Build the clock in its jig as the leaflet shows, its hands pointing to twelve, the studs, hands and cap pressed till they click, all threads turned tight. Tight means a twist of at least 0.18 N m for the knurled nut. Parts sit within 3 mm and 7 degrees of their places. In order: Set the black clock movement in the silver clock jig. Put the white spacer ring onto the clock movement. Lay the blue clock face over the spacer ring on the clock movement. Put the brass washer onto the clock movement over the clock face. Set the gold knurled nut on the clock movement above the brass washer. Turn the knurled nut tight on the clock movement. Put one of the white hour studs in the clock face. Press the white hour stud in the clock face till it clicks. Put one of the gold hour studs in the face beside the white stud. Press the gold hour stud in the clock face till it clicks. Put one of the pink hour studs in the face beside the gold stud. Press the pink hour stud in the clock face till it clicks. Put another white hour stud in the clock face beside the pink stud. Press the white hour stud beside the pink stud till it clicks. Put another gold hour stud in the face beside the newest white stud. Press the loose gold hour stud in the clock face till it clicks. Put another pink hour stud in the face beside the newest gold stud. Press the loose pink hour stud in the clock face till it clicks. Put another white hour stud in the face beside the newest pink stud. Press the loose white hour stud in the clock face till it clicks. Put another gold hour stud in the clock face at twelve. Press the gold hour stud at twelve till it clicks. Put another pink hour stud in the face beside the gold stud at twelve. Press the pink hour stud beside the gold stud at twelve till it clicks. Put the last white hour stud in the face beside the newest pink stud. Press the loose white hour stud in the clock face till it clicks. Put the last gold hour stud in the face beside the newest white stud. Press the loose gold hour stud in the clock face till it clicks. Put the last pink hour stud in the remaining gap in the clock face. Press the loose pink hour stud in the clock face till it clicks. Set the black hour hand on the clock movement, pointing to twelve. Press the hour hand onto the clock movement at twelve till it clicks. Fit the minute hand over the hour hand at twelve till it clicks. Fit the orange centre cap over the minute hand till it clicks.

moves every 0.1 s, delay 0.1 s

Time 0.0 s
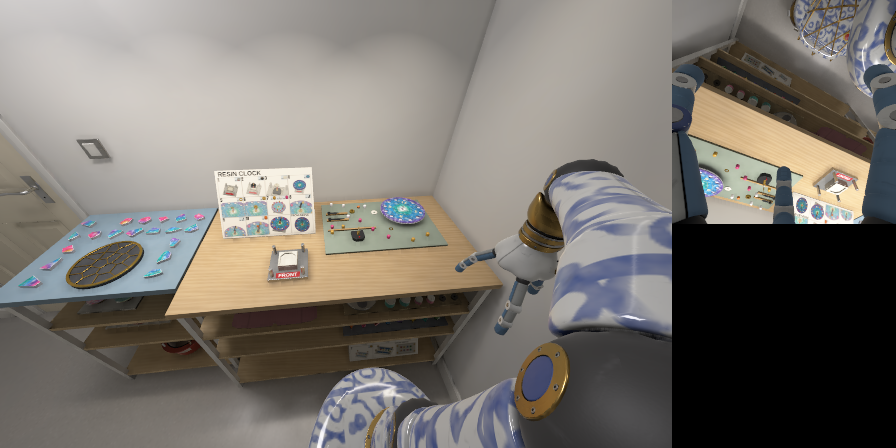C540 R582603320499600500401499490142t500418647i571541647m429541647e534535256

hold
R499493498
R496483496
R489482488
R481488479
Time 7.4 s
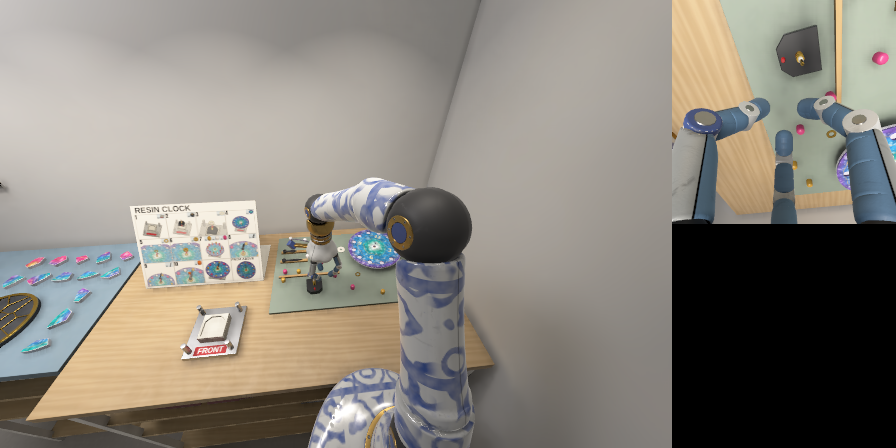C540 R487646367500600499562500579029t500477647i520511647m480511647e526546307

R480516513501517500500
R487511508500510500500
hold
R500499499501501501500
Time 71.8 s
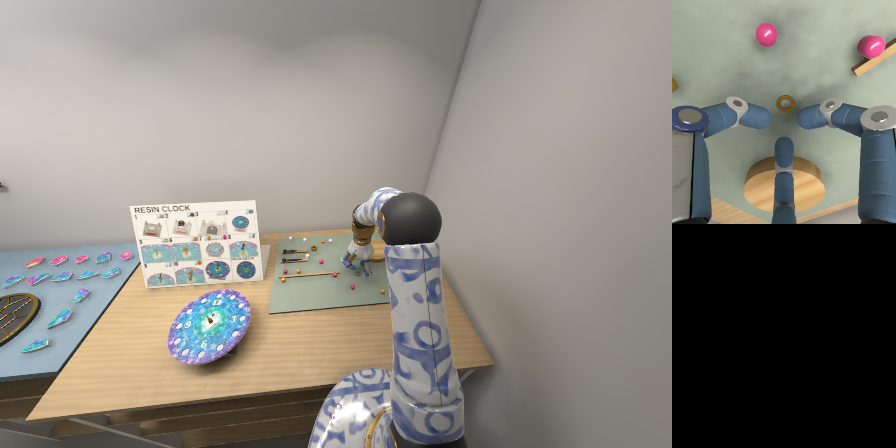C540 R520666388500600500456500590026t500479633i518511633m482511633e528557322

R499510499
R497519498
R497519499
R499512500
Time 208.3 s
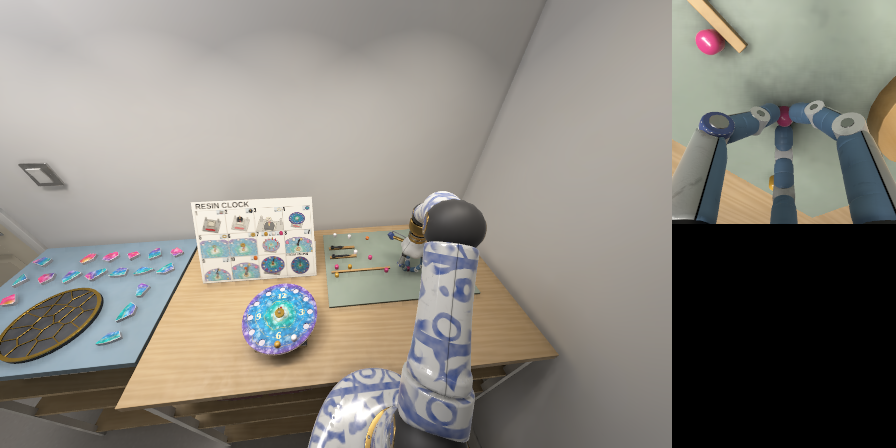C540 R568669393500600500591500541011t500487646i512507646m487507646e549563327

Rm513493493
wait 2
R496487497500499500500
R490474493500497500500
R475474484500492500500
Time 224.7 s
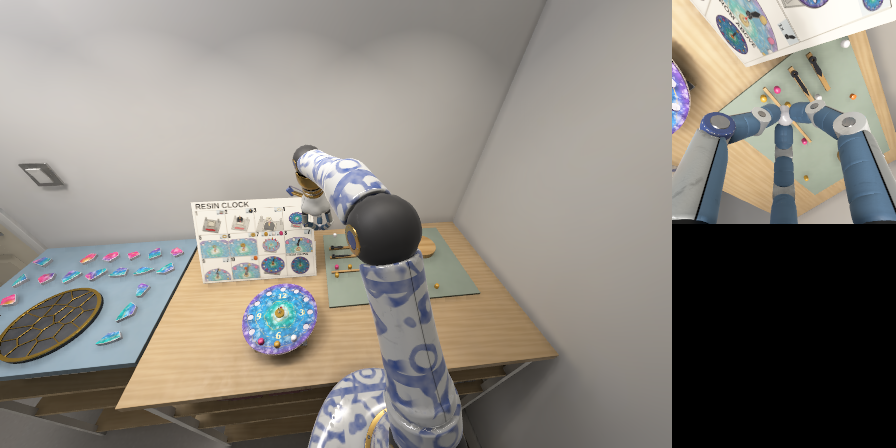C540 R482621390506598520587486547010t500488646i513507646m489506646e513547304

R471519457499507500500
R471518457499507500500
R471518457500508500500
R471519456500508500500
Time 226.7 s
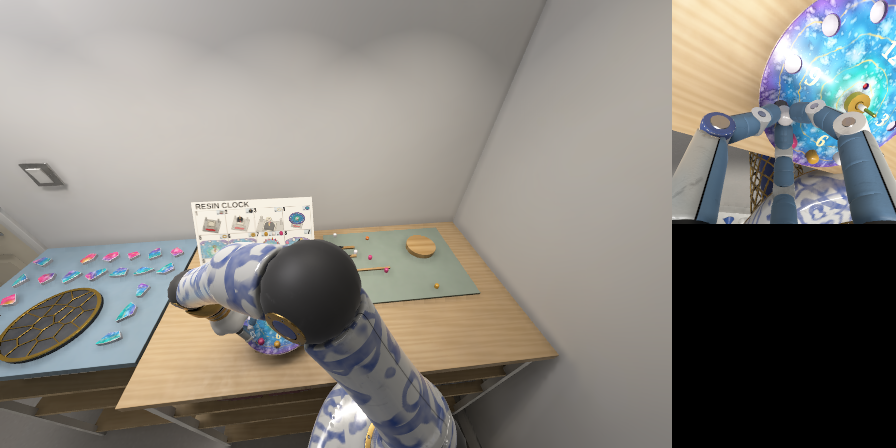C540 R440652326513598517598485511010t500488646i513507646m489506646e493548285

R499506500
R500505500
R500503500
R500501500
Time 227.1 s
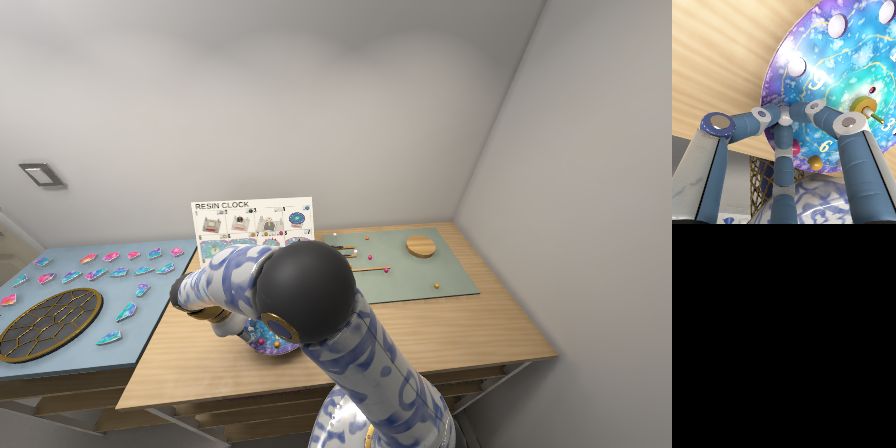C540 R439655326513598517598485511010t500488646i513507646m489506646e492549286

R502500500
R503500501
R502499501
hold
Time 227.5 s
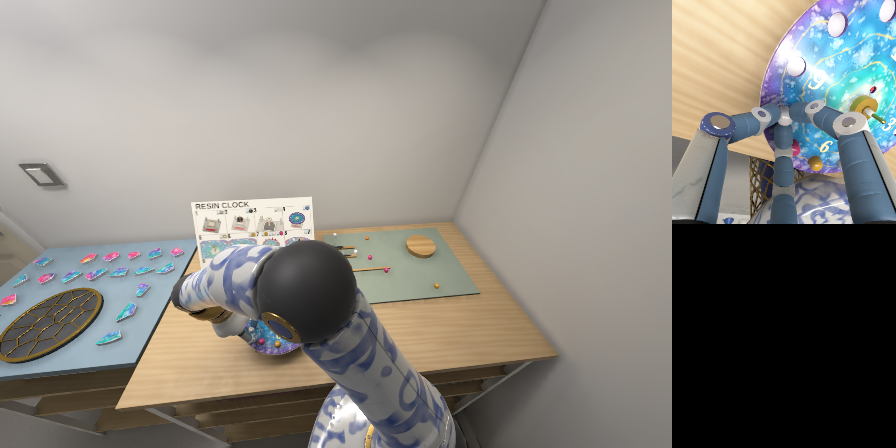C540 R440655326513598517598485511010t500488646i513507646m489506646e492549286

hold
Rt500508496i490495495m510495495
Rt500503499i496498499m503498499
Rt500499500i501500500m499500500
Rt500499500i501501500m499501500
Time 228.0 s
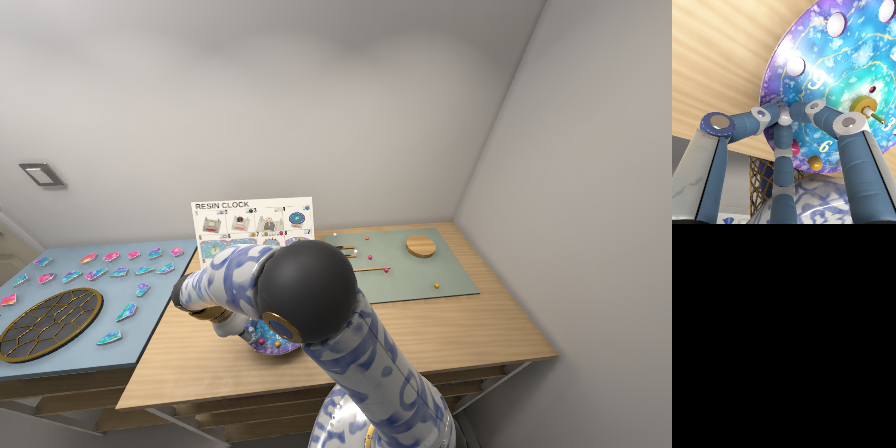C540 R440655326513598517598485511011t500487647i513507646m488506647e492549286

R501500500t500498499i502501499m499501499
Rt500498499m498502499
Rt500495500i504502500m495503500
Rt500494500
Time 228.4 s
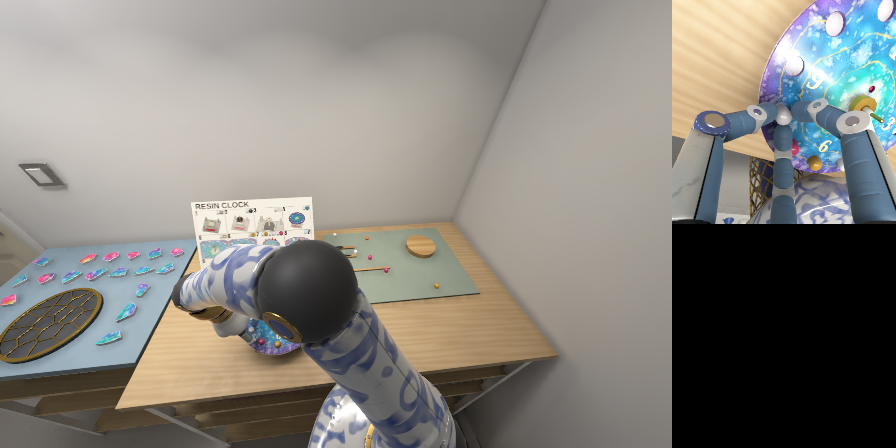C540 R440655326513598517598485511016t500484646i515508646m486507646e492548286

Rm497502501
Rt500496501
R499499500499501499500m499501500
R498495501496501495500
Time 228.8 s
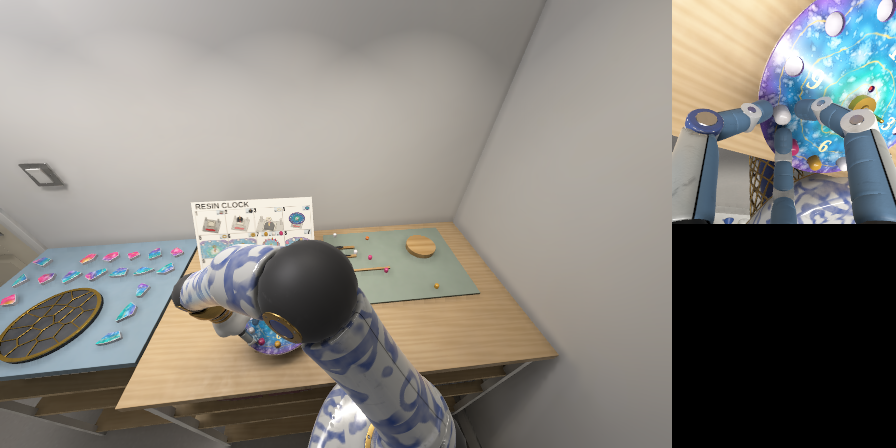C540 R440655326514598517598485511025t500479646i518510646m483509647e492549286

R496492502493501491500t500501501i498500501m503499500
R495493502491501490500t500505500i496499501m505498500
R495496502492502490500t500506500i496498500
R497499501495501493500t500505498i494496497m506497497
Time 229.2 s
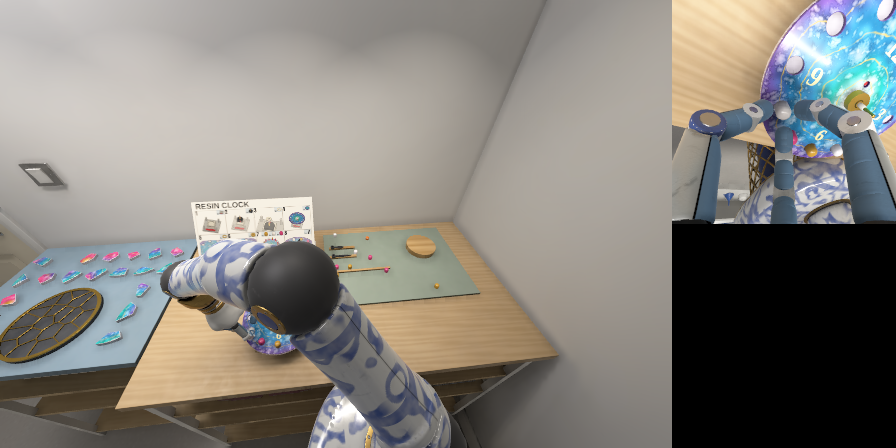C540 R439652326525597507596474512020t500481647i516509647m485509647e488552289

Rt500516492i481489488m519489488
Rt500505498i494497497m505497497
Rt500509496i489494494m511494494
Rt500497504i503503505m496503505
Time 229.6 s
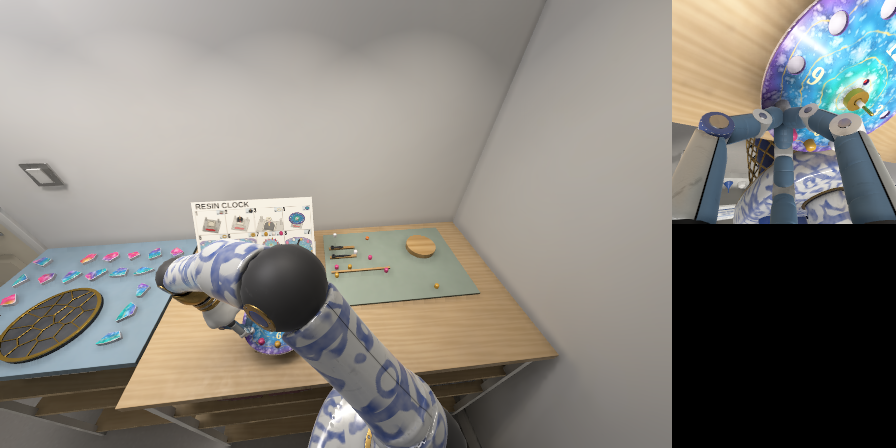C540 R438652326529596504595471512000t500490644i507503642m494503642e485556291

Rt500499503i503502504m497502504
Rt500500502i501501503m499501503
Rt500504501i498499501m502499501
Rt500504500i497498500m503498500
Rt500505500i496498500m504498500
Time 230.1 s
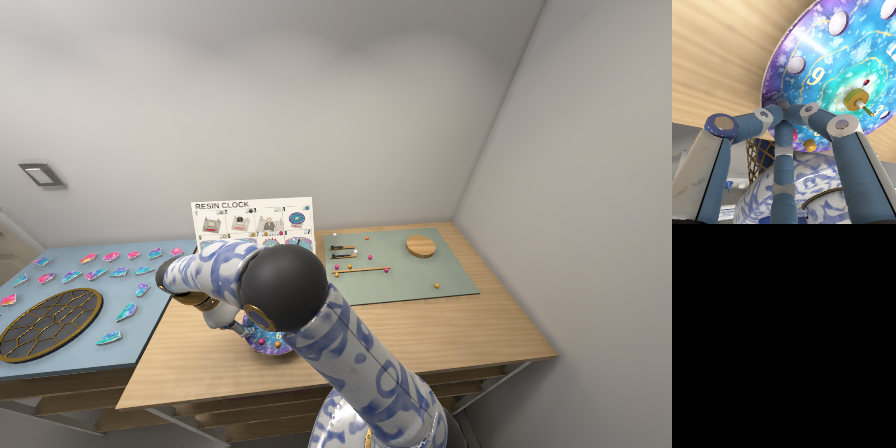C540 R438652326529596504595471512003t500491646i508505646m492505646e485556291

Rt500505498i495497497m505497497
Ri495497497m505497497
R500501500t500505498i495497497m505497497
R501503500
R501504500
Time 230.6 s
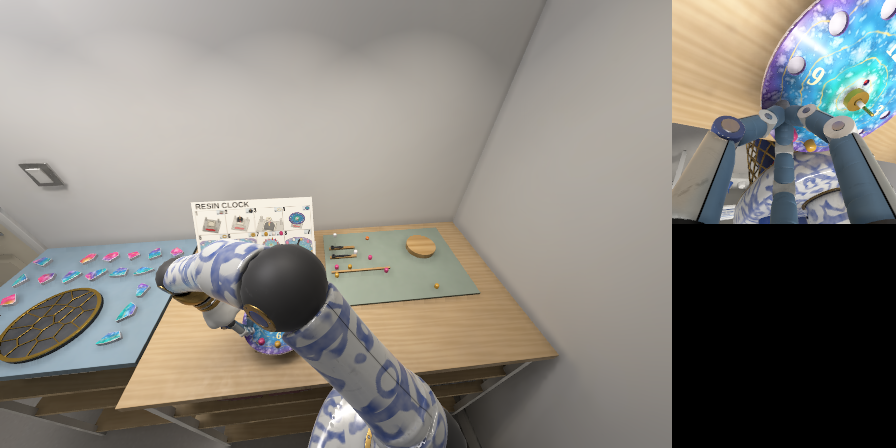C540 R438652326529596504595471512000t500493647i507504647m493504647e485556291

R501504501
R502507501t500506497i492495496m508495496
R503509501
R503510500504500501500e502499499
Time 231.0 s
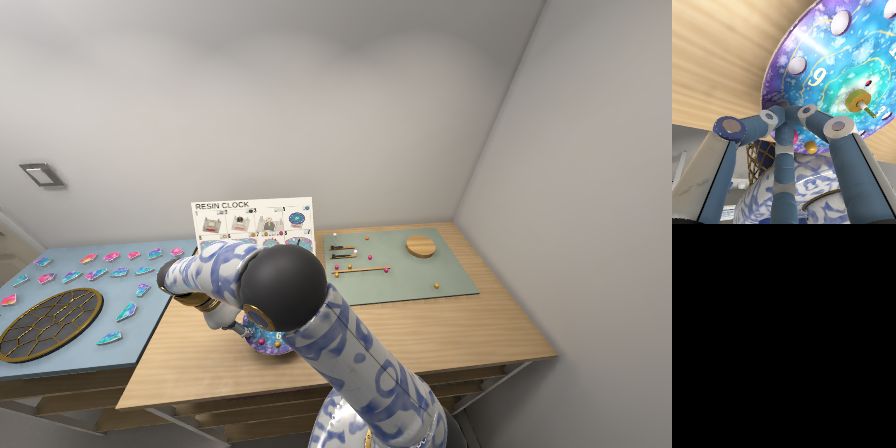C540 R438653326529596504595471512000t500494647i507504647m494504646e484556292

R504511500507499502500
R504512501501500504500
R505513503493501505500
R504514504489502500500
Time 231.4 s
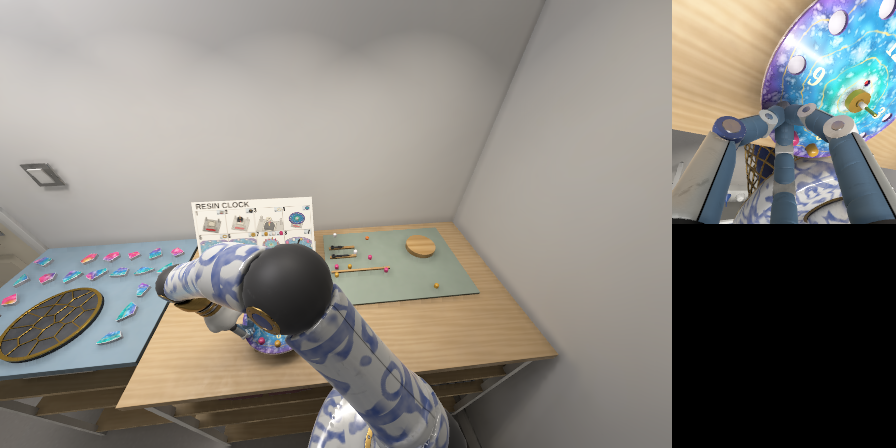C540 R438653326526596509596473511000t500493647i507504647m494504646e486554291

R502515504490502493500t500507496
R502515502494501493500
R503515501497500497500
hold
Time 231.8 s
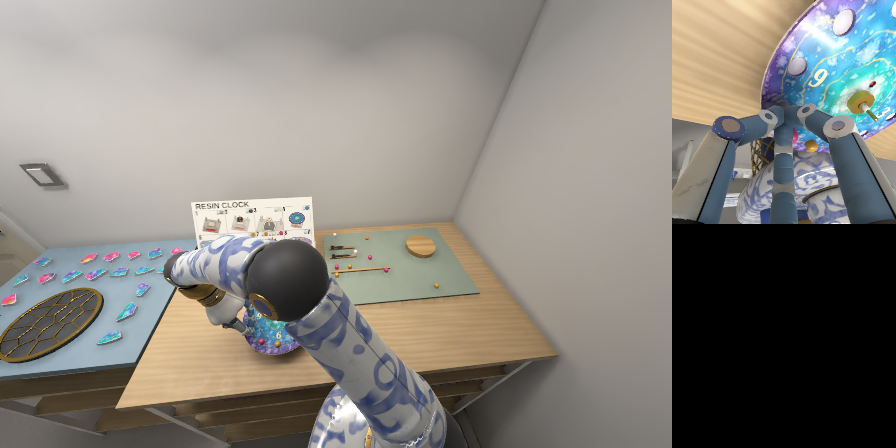C540 R439653326530595497595471512000t500493647i506503646m493503646e484557296

hold
R501505499504499500500
R500496499507499501500t500506497i493496497m508496497
R506484501506499501500t500502498i497499498m503499498
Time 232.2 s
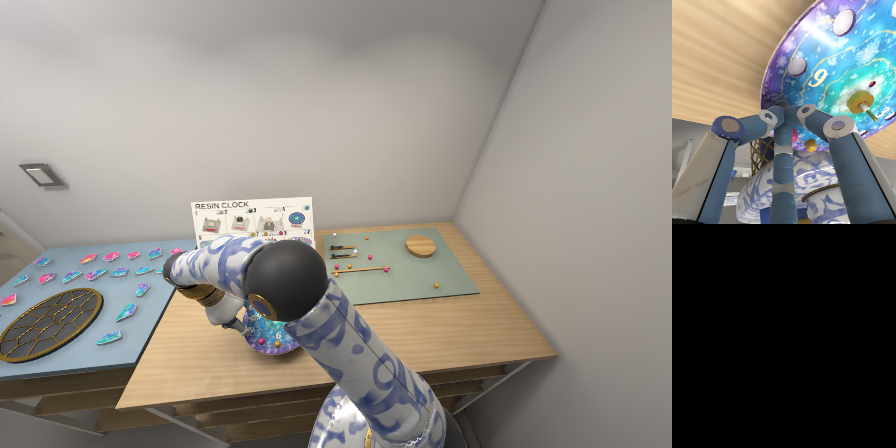C540 R438653326530595498595471513000t500493647i506504646m493504646e484557295

R515473505t500493499i505503499m494503499
R531476510500499502500t500487500i511506500m489506500
R545485514499499503500t500488501i511506501m489506501
R553490517499499503500t500492500
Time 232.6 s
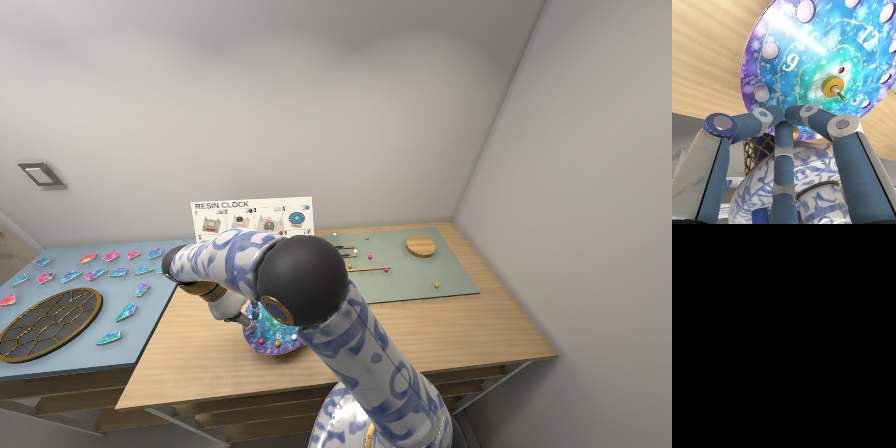C540 R445645328528596504595472512008t500487646i510506646m490506646e492550291

R554492517499499502500t500497500
R554496517499499502500
R554499517499499502500
R554503517500499502500
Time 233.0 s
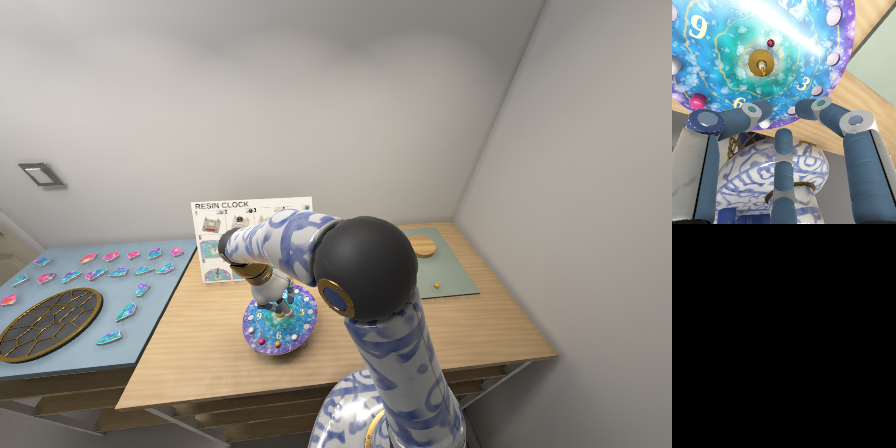C540 R468642335523597503596477514025t500479647i518510647m482510647e508542288

R554506517500499502500
R554508517499499502500
R553509517499499502500
R553509517500499503500
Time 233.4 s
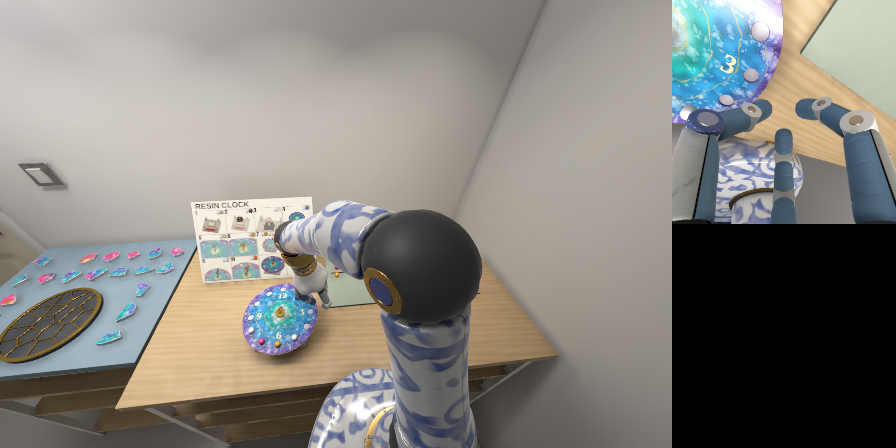C540 R491644343519598502597481516026t500479647i518510647m482510647e518539286

R553509516500499503500
R553509516500499502500
R553509517500499502500
R553509517499499502500
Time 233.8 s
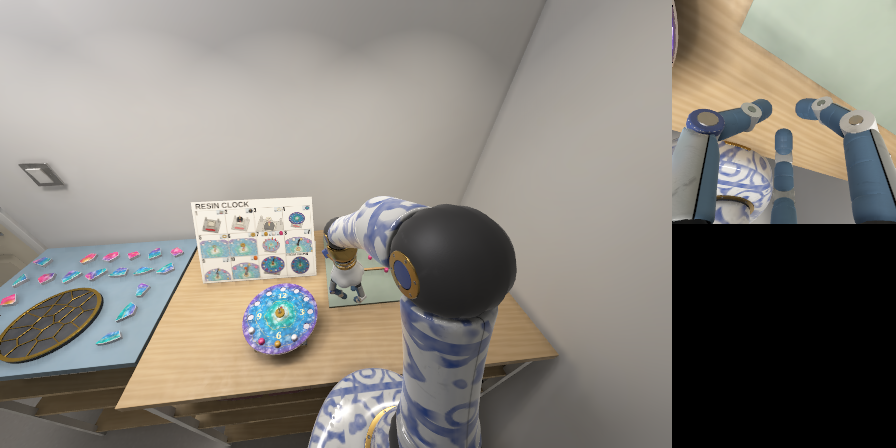C540 R513648350514599502597486517026t500479647i518510647m482510647e524538287

R554509517499499502500
R554509517500499502500
R554509516500499502500
R554509516500499502500
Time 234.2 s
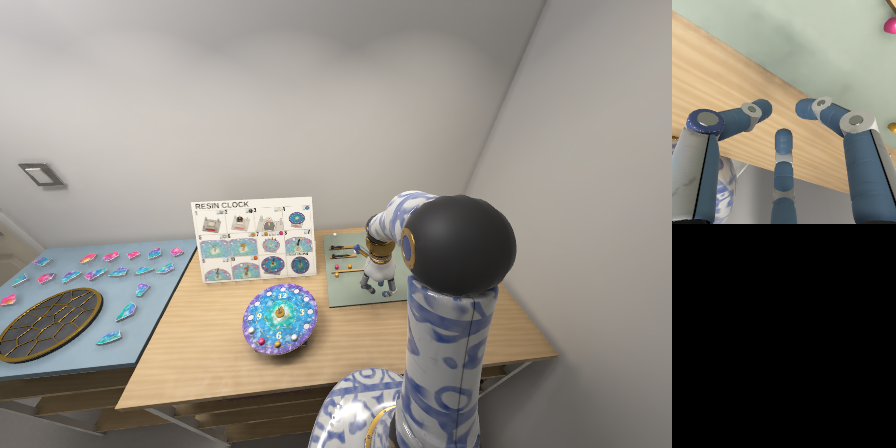C540 R536652357510599501598490519026t500479647i518510647m482510647e528540293

R553510516500498503500
R553510517500498503500
R553509517500499502500
R553509516500499502500
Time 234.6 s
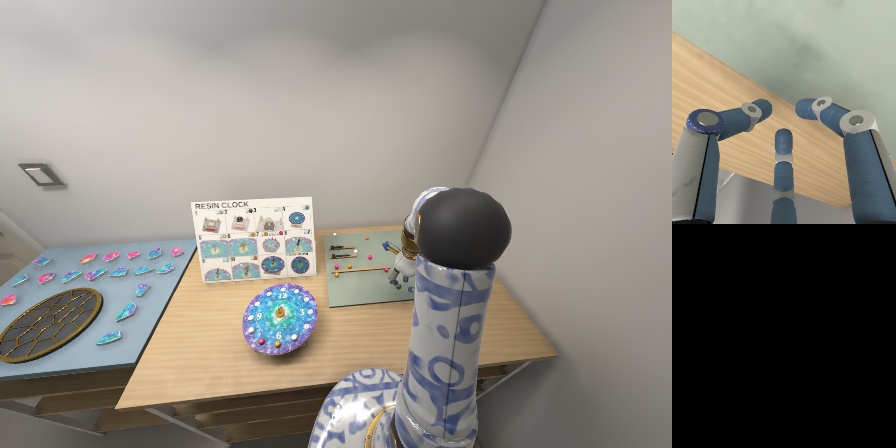C540 R558656364505600500598495521026t500479647i518510647m482510647e535544303

R553509516500499502500
R553510516500499503500
R549509515
R532506509501499501500
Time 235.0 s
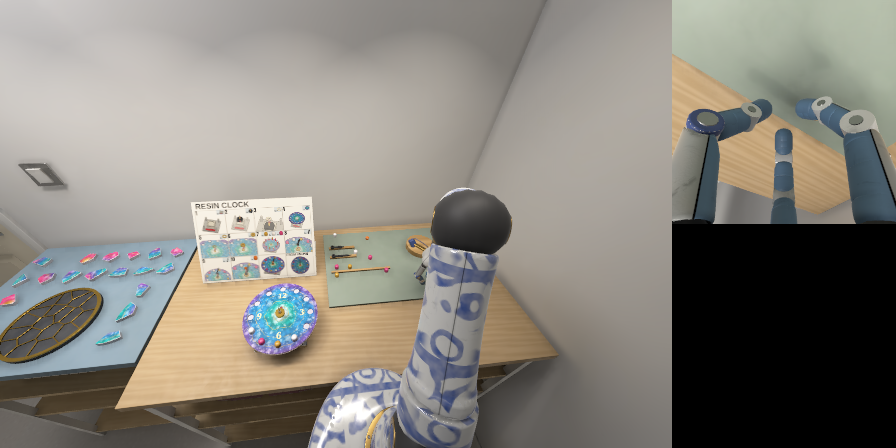C540 R584661372500600499597500522026t500479647i518510647m482510647e549554317

hold
R500499501
hold
R500501500
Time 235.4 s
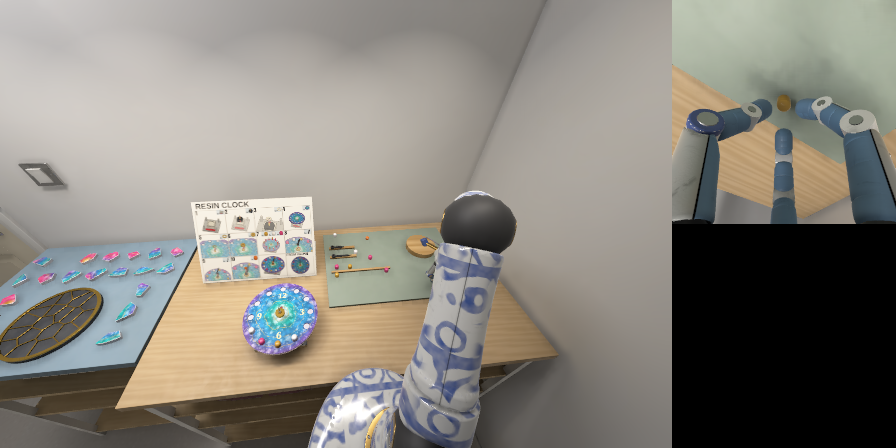C540 R589662374500600500597500523026t500479647i518510647m482510647e551555318

R500507499
R501513499
R501513499
R500511499
